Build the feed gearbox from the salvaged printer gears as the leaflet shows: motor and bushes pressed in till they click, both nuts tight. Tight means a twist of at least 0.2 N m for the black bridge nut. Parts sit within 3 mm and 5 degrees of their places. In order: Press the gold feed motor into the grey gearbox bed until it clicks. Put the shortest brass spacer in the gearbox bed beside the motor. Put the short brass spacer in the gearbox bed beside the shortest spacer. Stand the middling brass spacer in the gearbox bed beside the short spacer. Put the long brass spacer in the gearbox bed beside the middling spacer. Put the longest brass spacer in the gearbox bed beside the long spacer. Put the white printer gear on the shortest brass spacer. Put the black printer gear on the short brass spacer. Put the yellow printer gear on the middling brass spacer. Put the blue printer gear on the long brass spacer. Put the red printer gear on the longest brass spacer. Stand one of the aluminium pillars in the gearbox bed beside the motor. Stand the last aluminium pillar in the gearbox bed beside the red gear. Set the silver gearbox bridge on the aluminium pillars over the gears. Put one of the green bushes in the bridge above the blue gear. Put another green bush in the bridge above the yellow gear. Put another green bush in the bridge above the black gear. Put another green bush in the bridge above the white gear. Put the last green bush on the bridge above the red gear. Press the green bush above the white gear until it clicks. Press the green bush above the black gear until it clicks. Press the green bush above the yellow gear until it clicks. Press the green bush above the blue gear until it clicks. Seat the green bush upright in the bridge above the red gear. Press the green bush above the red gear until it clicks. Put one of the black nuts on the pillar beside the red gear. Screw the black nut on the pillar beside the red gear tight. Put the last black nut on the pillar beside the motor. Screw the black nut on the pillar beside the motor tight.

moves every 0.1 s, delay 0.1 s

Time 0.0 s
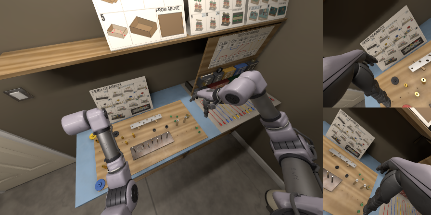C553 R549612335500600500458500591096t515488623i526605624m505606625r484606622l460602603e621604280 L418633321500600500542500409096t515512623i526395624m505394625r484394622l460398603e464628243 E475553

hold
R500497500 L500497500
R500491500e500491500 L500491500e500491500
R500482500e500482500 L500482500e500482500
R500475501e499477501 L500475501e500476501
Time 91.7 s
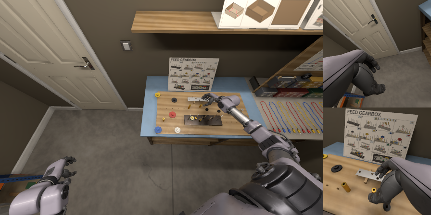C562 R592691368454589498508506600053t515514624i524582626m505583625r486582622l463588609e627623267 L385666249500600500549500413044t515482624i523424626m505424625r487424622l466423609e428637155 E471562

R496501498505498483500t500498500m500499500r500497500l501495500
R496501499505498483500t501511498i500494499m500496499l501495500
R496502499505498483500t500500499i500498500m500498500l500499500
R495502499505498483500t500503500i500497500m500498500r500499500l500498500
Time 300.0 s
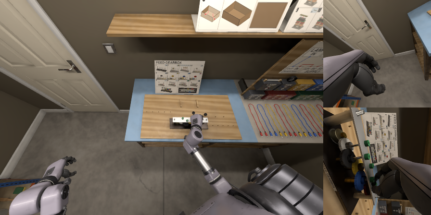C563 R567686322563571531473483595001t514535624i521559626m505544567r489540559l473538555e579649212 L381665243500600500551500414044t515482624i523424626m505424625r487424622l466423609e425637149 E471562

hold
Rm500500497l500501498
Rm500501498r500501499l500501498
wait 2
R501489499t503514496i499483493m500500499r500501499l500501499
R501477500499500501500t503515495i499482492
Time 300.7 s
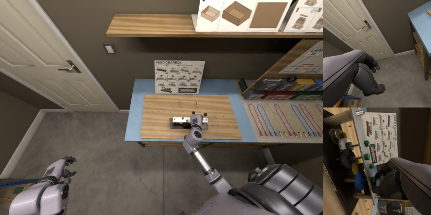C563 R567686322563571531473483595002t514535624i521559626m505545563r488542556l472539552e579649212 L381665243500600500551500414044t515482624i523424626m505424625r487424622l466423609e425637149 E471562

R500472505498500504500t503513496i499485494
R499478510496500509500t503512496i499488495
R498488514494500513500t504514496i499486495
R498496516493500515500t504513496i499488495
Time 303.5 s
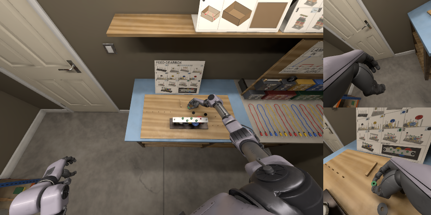C563 R558705360437571469472516595001t514534624i521557625m505545563r488543556l472540551e598633278 L381665243500600500551500414044t515482624i523424626m505424625r487424622l466423609e425637149 E471562

Rt504511497i499488496
R501501500500500499500t504507498i499493497
Ri499492497
R500501500m500500501r500500501
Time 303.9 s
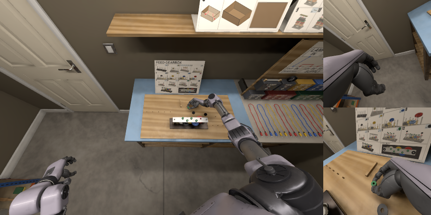C563 R558706360436570469472517595002t515534624i521558626m505545563r488543556l472540551e596632279 L381665243500600500551500414044t515482624i523424626m505424625r487424622l466423609e425637149 E471562

R500503500t501508498
R500506500500500499500
R499507500
R499507500500500499500
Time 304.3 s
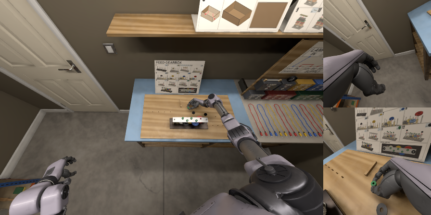C563 R558707360436570469472517595003t516533624i521558626m505545563r488543556l472540551e595633280 L381665243500600500551500414044t515482624i523424626m505424625r487424622l466423609e425637149 E471562

R499505500
R500504500
R500504499
R500503500
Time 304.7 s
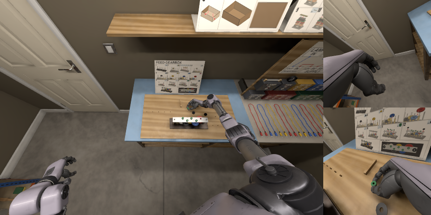C563 R558709360437571469472517595003t515533624i521558626m505545564r488543557l472540551e593633281 L381665243500600500551500414044t515482624i523424626m505424625r487424622l466423609e425637149 E471562

R500502500
R500502501
R500502500
hold
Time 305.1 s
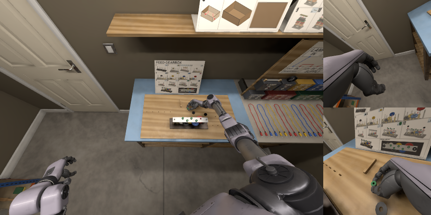C563 R558711360437571469472517595003t515533624i521558626m505545564r488543557l472540551e592633282 L381665243500600500551500414044t515482624i523424626m505424625r487424622l466423609e425637149 E471562

hold
hold
Rt501504499i500496499
Rt500501500i500499500
Rt500499500i500501500
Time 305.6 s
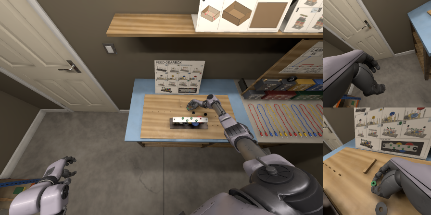C563 R558711360437571469472517595003t515533624i521558626m505545564r488543557l472540551e592633282 L381665243500600500551500414044t515482624i523424626m505424625r487424622l466423609e425637149 E471562

hold
Rt500499500i500501500
Rt500499500i500502500
Rt500495500i500506500
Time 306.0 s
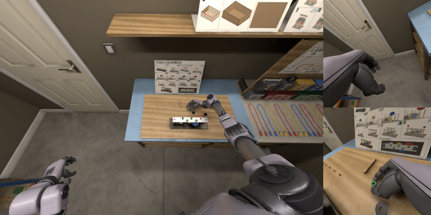C563 R558711360437571469472517595005t515531625i521559626m505545564r488543557l472540551e592633282 L381665243500600500551500414044t515482624i523424626m505424625r487424622l466423609e425637149 E471562

Rt500492500i501512500m500499505r500498504l500499504
Rt500491500i501515500m500500506r500499505
Rt500495500i501515500m500500506r500499505l500499504
Ri501512500m500500506r500499505l500499504
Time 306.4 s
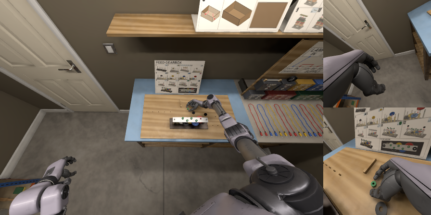C563 R558711360437571469472517595018t515523625i522568625m505544568r488541560l473539554e592633282 L381665243500600500551500414044t515482624i523424626m505424625r487424622l466423609e425637149 E471562

Rr500499504l500499504
Rr500499504l500499504
Rm500500502l500500502
Ri500504501m500500501l500500502
Ri500503502
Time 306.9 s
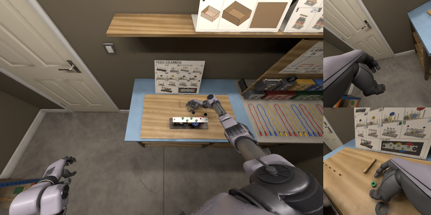C563 R558711360437571469472517595021t515522625i523574624m505544574r489540566l473538559e592633282 L381665243500600500551500414044t515482624i523424626m505424625r487424622l466423609e425637149 E471562

R500499500i500502502
R500495500l500500501
R499490500i500502501
R499484501i500497500l500500499
R500478500i500495499
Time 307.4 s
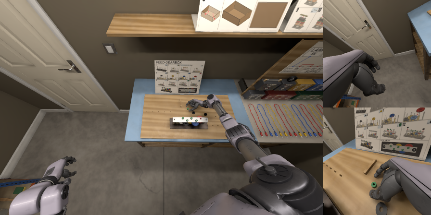C563 R558709360437571469472517595022t515522625i523576626m505544574r489540566l473538561e594633280 L381665243500600500551500414044t515482624i523424626m505424625r487424622l466423609e425637149 E471562

R500474500
R500477500
R499488499
hold
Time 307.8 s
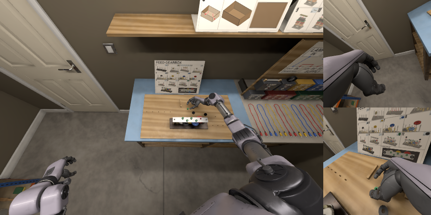C563 R558699360437571469472517595020t515522625i523571626m505544574r489540566l473538559e601632276 L381665243500600500551500414044t515482624i523424626m505424625r487424622l466423609e425637149 E471562

R500500500
hold
hold
Rt500499500i500502501m500500501
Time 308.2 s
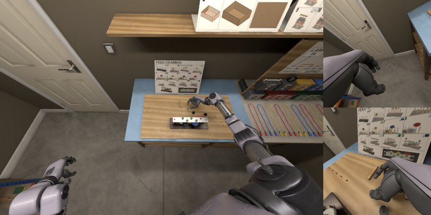C563 R558698360437571469472517595020t515522625i523571626m505544574r489540566l473538559e602632276 L381665243500600500551500414044t515482624i523424626m505424625r487424622l466423609e425637149 E471562

Rt500492501i501510502m500501512
Rt500480501i502522502m500513534
Rt500471499i503529498m500544547
Rt500473497i502522497m500558538
Rt500483497i501514497m500548518
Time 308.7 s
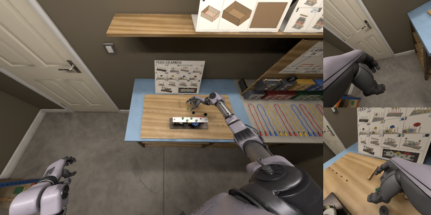C563 R558698360437571469472517595054t515505626i525592628m505555608r489540566l473538559e602632276 L381665243500600500551500414044t515482624i523424626m505424625r487424622l466423609e425637149 E471562

Rm500527502
hold
hold
Rm500501500
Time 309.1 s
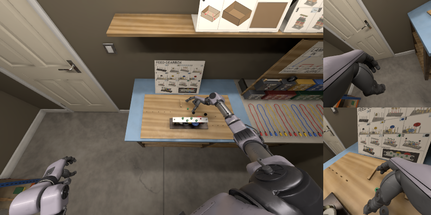C563 R558698360437571469472517595096t515488623i526604625m505605625r489540566l473538559e602632276 L381665243500600500551500414044t515482624i523424626m505424625r487424622l466423609e425637149 E471562

hold
hold
R500500499502500496500t500504501i500499500m500499500
R499499499504500492500t500509502i500496501m500496500
R497499498506499488500t500512501i499493500m500492500
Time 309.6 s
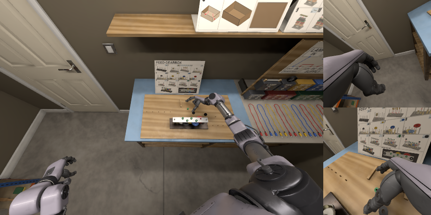C563 R558698360440574470473516595096t515490623i526602626m505606625r489540566l473538559e602632275 L381665243500600500551500414044t515482624i523424626m505424625r487424622l466423609e425637149 E471562

R496499499508499486500t500513501i499493499m500490500
R496499498508499485500t500511500i499494499m500489500
R497499498508499484500t500511500i499494499m500489500
R496499498508499484500t500511500i499492500m500489500
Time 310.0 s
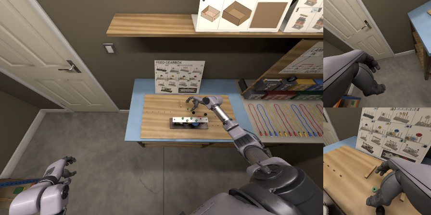C563 R557698359456587478474511596073t515505625i525593626m505594625r489540566l473538559e603635270 L381665243500600500551500414044t515482624i523424626m505424625r487424622l466423609e425637149 E471562

R496500498508499484500t500511500i499490500m500489500
R496500498508499484500t500504500i499489500m500489500
R496500499508498484500t500502500i499494500m500495500
R496500498508498484500t500502500i500496500m500495500
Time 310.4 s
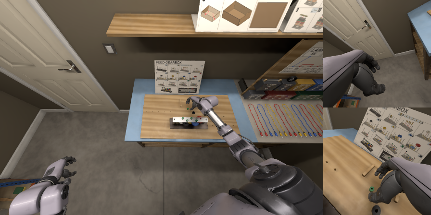C563 R557698359477597489475505597050t515515625i524581626m505580625r489540566l473538559e599640264 L381665243500600500551500414044t515482624i523424626m505424625r487424622l466423609e425637149 E471562

R496500498508499484500i500497500m500497500
R497501498506499487500t500505499i500496499m500496499r500500499
R498500499505499491500t501519496i499489498m500490497r500500497l500500498
R499500500503500495500t500501500i500499500m500499500r500499500l500499500
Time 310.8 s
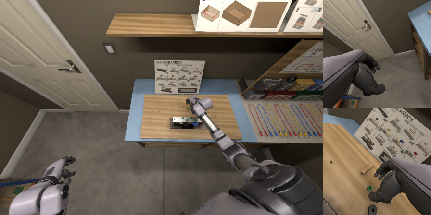C563 R556699359497600498473501596043t515518624i523576625m505576625r489540566l473538559e591645259 L381665243500600500551500414044t515482624i523424626m505424625r487424622l466423609e425637149 E471562

R500501500501500498500t500496501r500500501l500500501
Rl500500501
hold
R500501500t500502500i500498500m500499500
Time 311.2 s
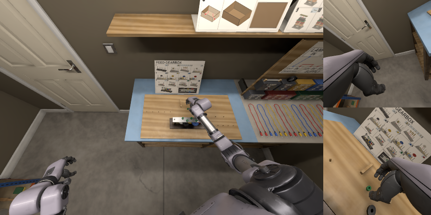C563 R556699359500600500473500596042t515518625i523576625m505576625r489540566l473538560e589646258 L381665243500600500551500414044t515482624i523424626m505424625r487424622l466423609e425637149 E471562

R500510499t500507500i500495500m500495500
R499520499
R499524499i500495500m500495500
R499519500i500499500m500499500
